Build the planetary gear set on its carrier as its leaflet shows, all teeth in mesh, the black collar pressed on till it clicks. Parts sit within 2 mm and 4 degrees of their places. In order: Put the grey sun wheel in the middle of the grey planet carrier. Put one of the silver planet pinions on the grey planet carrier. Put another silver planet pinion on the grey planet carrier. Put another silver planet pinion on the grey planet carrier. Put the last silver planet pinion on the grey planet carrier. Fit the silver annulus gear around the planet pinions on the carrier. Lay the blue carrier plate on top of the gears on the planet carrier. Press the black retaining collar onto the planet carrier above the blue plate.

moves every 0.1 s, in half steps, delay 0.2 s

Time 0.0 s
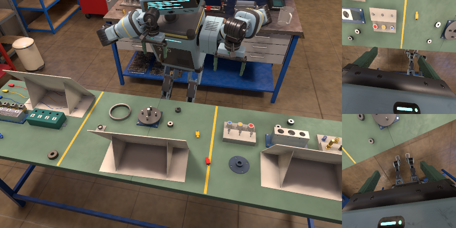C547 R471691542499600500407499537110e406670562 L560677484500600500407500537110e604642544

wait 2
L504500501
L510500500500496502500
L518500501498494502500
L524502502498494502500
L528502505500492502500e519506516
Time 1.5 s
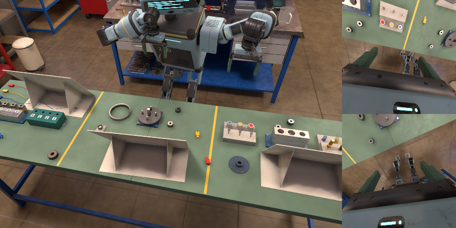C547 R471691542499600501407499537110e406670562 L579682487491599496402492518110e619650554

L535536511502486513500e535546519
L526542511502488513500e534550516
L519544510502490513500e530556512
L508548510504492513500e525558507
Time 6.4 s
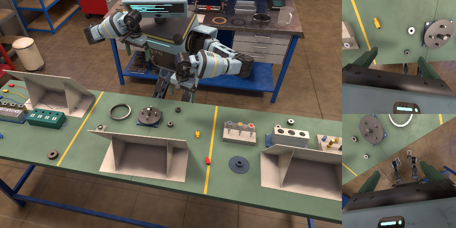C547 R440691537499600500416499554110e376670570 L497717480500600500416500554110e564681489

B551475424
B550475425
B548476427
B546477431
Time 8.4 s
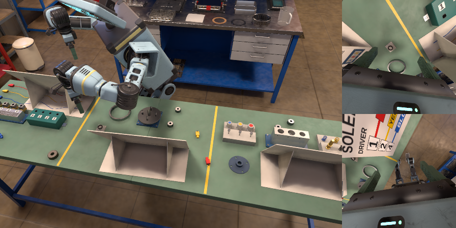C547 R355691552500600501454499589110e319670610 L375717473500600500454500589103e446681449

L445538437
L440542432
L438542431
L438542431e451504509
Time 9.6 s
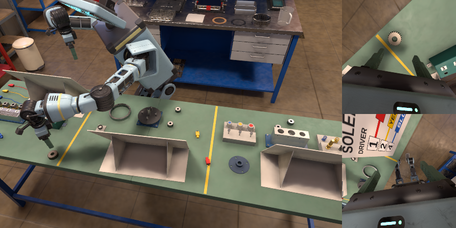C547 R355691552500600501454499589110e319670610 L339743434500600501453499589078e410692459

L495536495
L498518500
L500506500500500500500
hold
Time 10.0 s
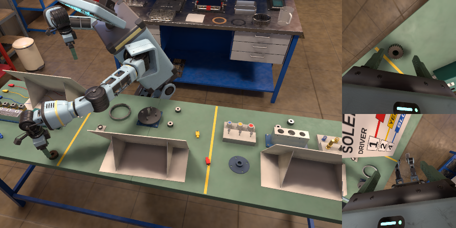C547 R355691552500600501454499589110e319670610 L336753431500600500453500589078e407696461

hold
hold
L509508498500508500500
L517518495500512500500
L515532495500510500500
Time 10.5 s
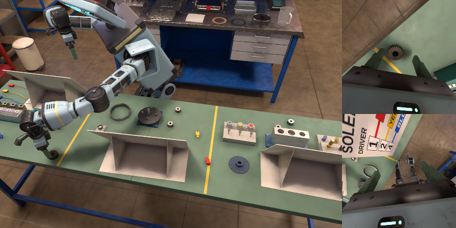C547 R355691552500600501454499589110e319670610 L337754431500600500456500590078e408696460

L511540496e507510495
L504534499500502500500
L500520500
L500510502
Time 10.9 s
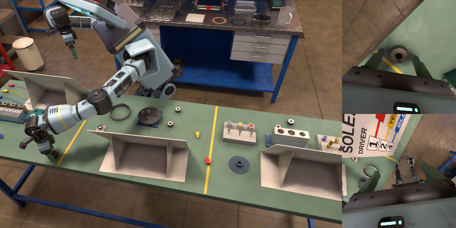C547 R355691552500600501454499589110e319671610 L339761430500600500460500592078e410698459

L500504500
hold
L500500500
hold
hold
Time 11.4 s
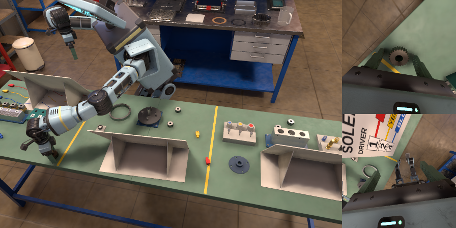C547 R355691552500600501454499589110e319671610 L339763430500600500460500592078e410699459

L500500500500500500460
L500500500500500500460
L500500500500500500460
L500500500500500500460
L500500500500500500490
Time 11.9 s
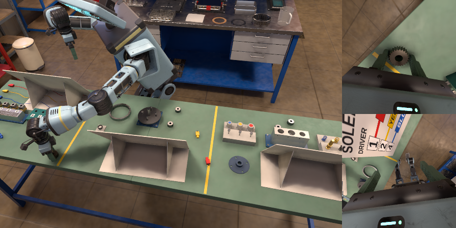C547 R355691552500600501454499589110e319671610 L339763430500600500460500592050e410699459

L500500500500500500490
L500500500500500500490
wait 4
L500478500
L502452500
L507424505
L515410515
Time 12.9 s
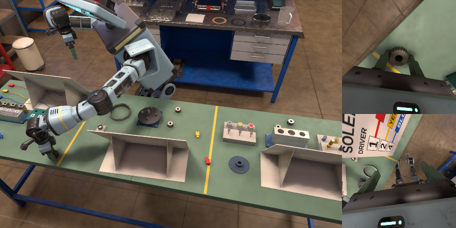C547 R355691552500600501454499589110e319671610 L339758430500600500460500592050e411697459

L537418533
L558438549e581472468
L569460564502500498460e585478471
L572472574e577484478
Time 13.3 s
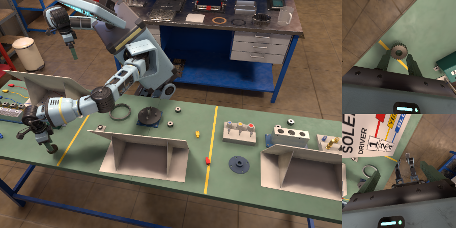C547 R355691552500600501454499589110e319671610 L347741437499600499460501592040e423690453

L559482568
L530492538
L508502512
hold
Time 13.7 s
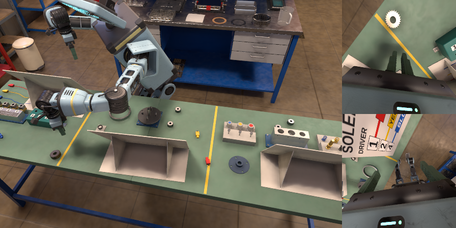C547 R355691552500600501454499589110e319670610 L358736449500600499460501592000e435688450

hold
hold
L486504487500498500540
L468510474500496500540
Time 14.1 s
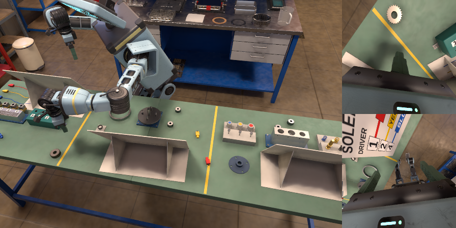C547 R355691552500600501454499589110e319670610 L359737449500600500460500592000e435688450

L449516460500496500540
L437520447500494500540
L431526444500494500540
L435534447498494502529
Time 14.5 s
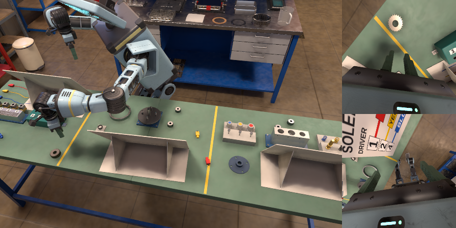C547 R355691552500600501454499589110e319670610 L350739443500600500457500590042e424689453

L452546461
L472554476498498502500
L488546490e480514510
L497530495
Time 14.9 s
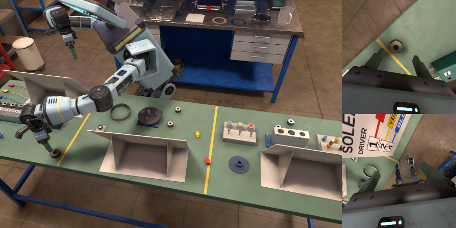C547 R355691552500600501454499589110e319670610 L338748433500600500454500589078e410694459

L500512500
L502506500
hold
hold
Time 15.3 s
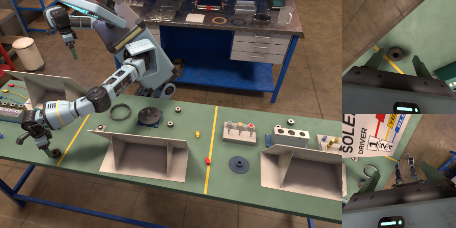C547 R355691552500600501454499589110e319670610 L338753432500600500454500589078e410695459

hold
L508506500500492500500
L518516501500484500500
L520530500500484500500
L514538499502490498500
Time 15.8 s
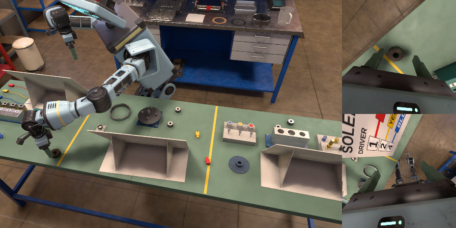C547 R355691552500600501454499589110e319670610 L339754432500600500450500587078e412696458

L508536500502494498500
L502526502500498500500
hold
hold
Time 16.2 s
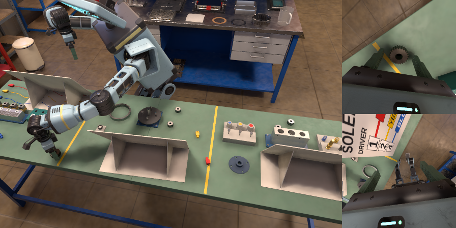C547 R355691552500600501454499589110e319670610 L341761432500600501444500583078e413699458

L500500498
hold
hold
hold
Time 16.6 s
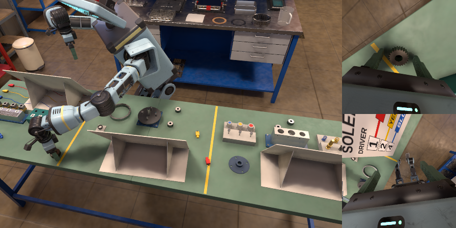C547 R355691552500600501454499589110e319670610 L341762432500600500444500583078e413699458

L500500500500500500460
L500500500500500500460
L500500500500500500460
L500500500500500500460
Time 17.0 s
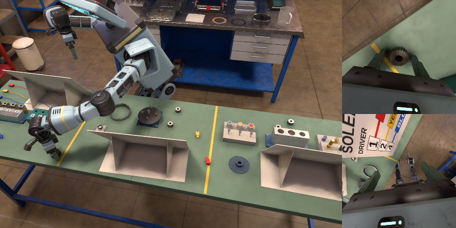C547 R355691552500600501454499589110e319670610 L341763432500600500444500583055e413699458

L500500500500500500490
L500500500500500500490
L500500500500500500490
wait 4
L500478500
L500454500
L505426505
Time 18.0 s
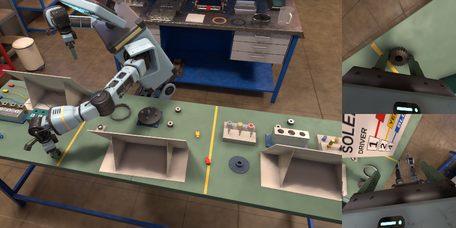C547 R355691552500600501454499589110e319670610 L341762432501600500444500583050e414699457

L513412517e527456487
L532416535e549458479
L553434555e570472474
L563452567e578480476
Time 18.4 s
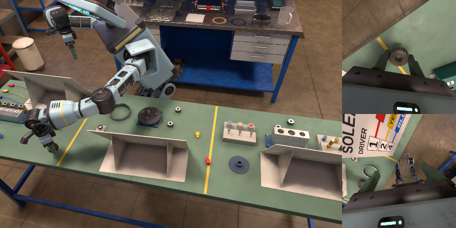C547 R355691552500600501454499589110e319671610 L345745436500600500444500583050e420691454

L565468575e573488481
L566478580e566492486
L566484582
L566486584
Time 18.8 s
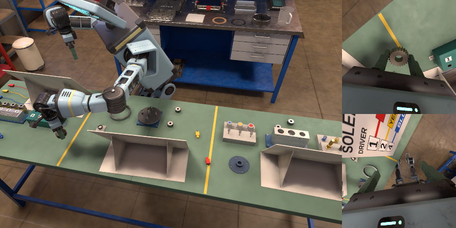C547 R355691552500600501454499589110e319670610 L357737449500600499444501583050e436688450

L568488584
L568488584502500500500
L566488584
L561488577
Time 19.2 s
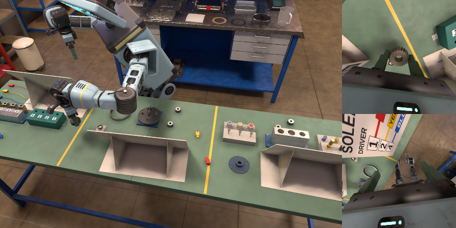C547 R355691552500600501454499589110e319670610 L372734467500600499444501583050e448688449

L555488567502500498500e524490500
L541492550
L524494533
L511496516
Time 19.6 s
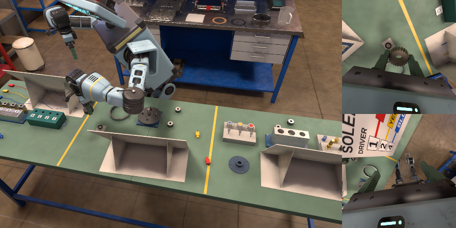C547 R355691552500600501454499589110e319670610 L386732483500600499444500583050e454687449

hold
L500500500
hold
hold
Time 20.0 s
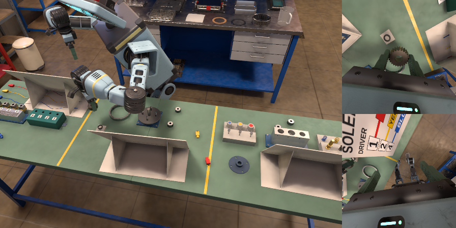C547 R355691552500600501454499589110e319670610 L387732485500600500444500583050e454687449

B498503504
B493507512
B488513521
B483518529
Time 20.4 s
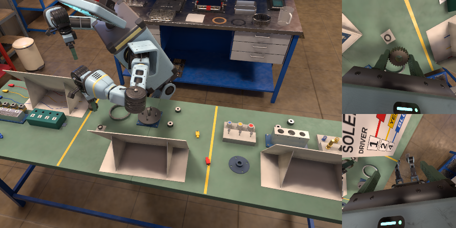C547 R358691550500600501452499588110e321670608 L392732483501600500442501582050e458687448

B478522537
B474526543
B471529548
B468531553
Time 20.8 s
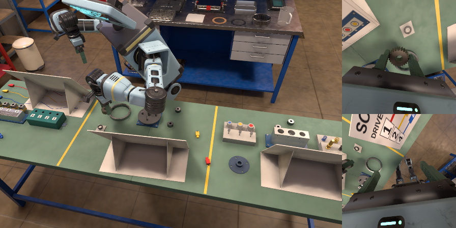C547 R378691537500600501442499581110e333670591 L419732475500600500433500574050e486687448

B466532556
B465534558
B465534559
B466533558
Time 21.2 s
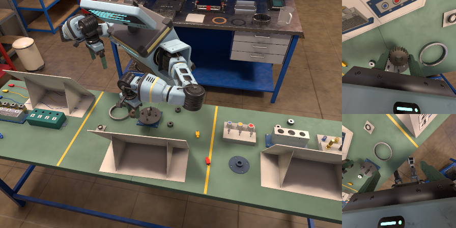C547 R405691524500600501430499572110e355670569 L455732469500600500423500563050e530687453

B467532555
B469531552
B472528548
B475525542
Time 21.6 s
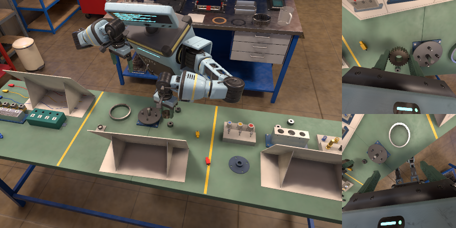C547 R438691514499600501419499559110e380670550 L496732469500600500413500549050e573687466

B479521535
B484517528
B489512520
B494507511
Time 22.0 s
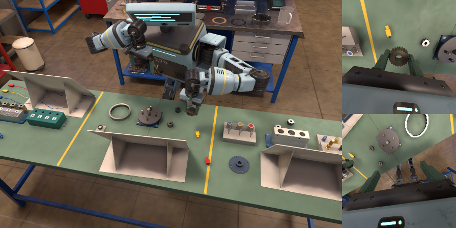C547 R462691511499600501413499549110e398670540 L525732473500600500408500539050e599687478

hold
hold
R478510508e477496516 L474498507500506500500
R462522517e453494534 L450498515500512500500
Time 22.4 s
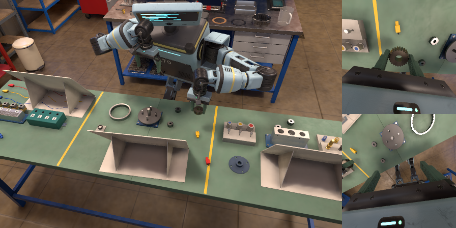C547 R464691511499600501412499548110e402670539 L527732473500600500407500538050e603687481

R440532527e432484557 L423496522500518500500
R423538532e421478577 L403494527500524500500
R416542537498500500500e420478589 L395494529500526500500
R416546537e427482594 L395498529500526500500
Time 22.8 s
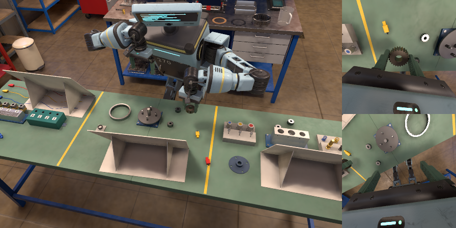C547 R452698516499600500412499548110e388667550 L512731478500600500413500550050e588684472

R418544538e435506586 L397496530500526502500
R418544538e441530576 L397496530500526502500
R416546537 L395496529500526502500
R414544537 L395496529500526500500
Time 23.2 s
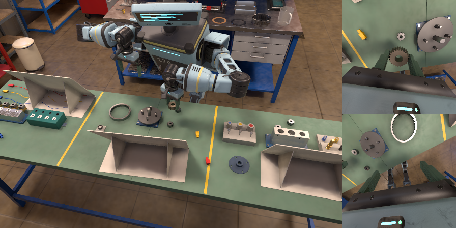C547 R433708525500600500412500547110e373669569 L489731484500600500425500566050e563682465

R414544537 L397496530500526500500
R418544538 L401500528500526502500e398496513
R424542535 L420522524500522502500e420506514
R433536530 L444544516500514502500e445520510
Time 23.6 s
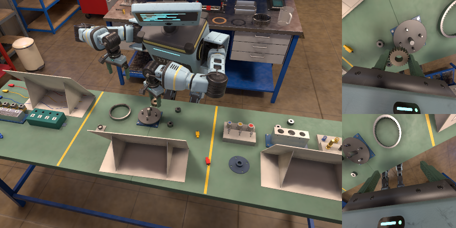C547 R415718533500600500412500547110e364678588 L466730490501600500439500579050e539682466

R451526521 L473546505
R469516513 L492532499500502502500
R487508506 L502516498
hold
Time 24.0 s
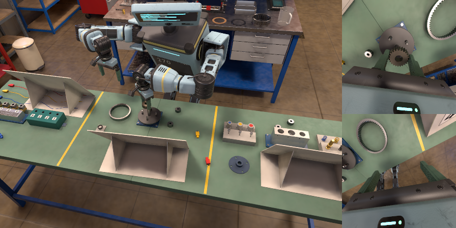C547 R403724538500600500412500547110e361684600 L458740492500600500445500583050e532686468

L502498500
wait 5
R502500500 L502498500
hold
hold
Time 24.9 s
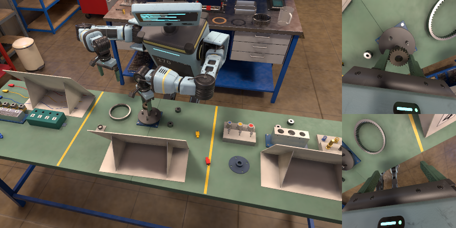C547 R403724538500600500412500548110e361684600 L459740492500600500445500583050e532686468

hold
L502500500
L504500499500500498500
L507500497
L507500497
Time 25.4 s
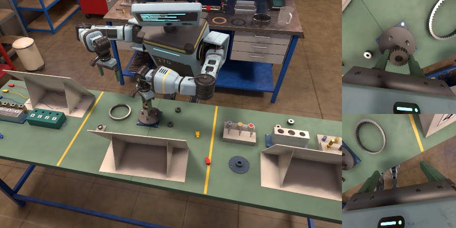C547 R404724538500600500412500547110e361684600 L459740492500600500445500583050e532686467

L507502497
L504506499
L502510500
L500510500
